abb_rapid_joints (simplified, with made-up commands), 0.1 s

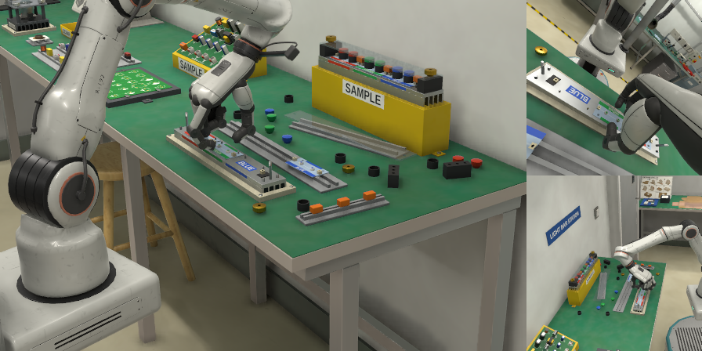R joints -6 26 87 -32 125 154, 512 76 38, 3 1 -100, -97 23 -2, 24, tips 23 35 154, 24 98 156, 9 63 94, -14 59 84, -31 57 76. Torso joints 334. Base. Camera -604 -1176 688, 64 66 -39, 71 -71 -3
MoveAbsJ [-6.2,25.7,87.2,-31.9,125.4,153.9], v10, fine, tool0;
g_MoveTo 24.1;
Set_thumb [23.2,35.2,154.5];
Set_index [23.8,98.4,156.2];
Set_middle [8.9,62.8,94.2];
Set_ring [-14.5,59.4,83.6];
Set_little [-30.8,57.4,75.7];
Set_torso [334.2];
Set_base [0.0,0.0,0.0];

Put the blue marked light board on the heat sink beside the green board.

MoveAbsJ [-2.9,27.1,83.4,-37.2,130.5,147.7], v300, fine, tool0;
g_MoveTo 24.8;
Set_thumb [23.2,34.2,154.5];
Set_index [23.0,99.2,155.6];
Set_middle [8.9,61.8,101.2];
Set_ring [-14.5,60.4,87.6];
Set_little [-30.8,57.4,79.7];
Set_base [0.1,0.0,0.0];
